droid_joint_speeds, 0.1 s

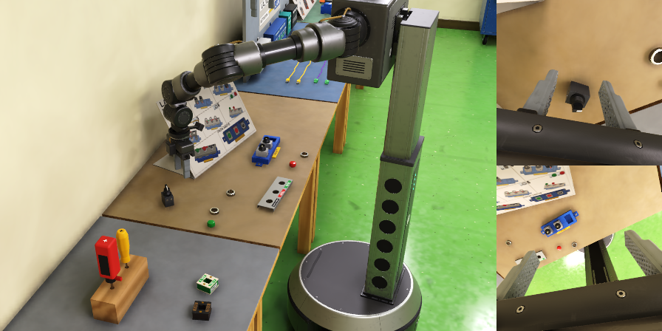R joints 150 1 -132 106 -35 48 -155, 451 -51 502, 0 0 -100, -14 -99 0, 110. L joints 88 50 -125 79 -54 6 -3, 517 482 103, 0 0 -100, -83 56 0, 54. Torso joints 885. Base. Camera -379 1968 1166, 35 -78 -52, -92 -40 0

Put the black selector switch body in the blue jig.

[0.01, 0.01, 0.00, 0.00, 0.00, 0.01, -0.01, 0.00, -0.15, -0.15, -0.02, -0.89, 0.01, 0.51, -0.89, 0.51, -0.006, 0.000, 0.000, 0.00]
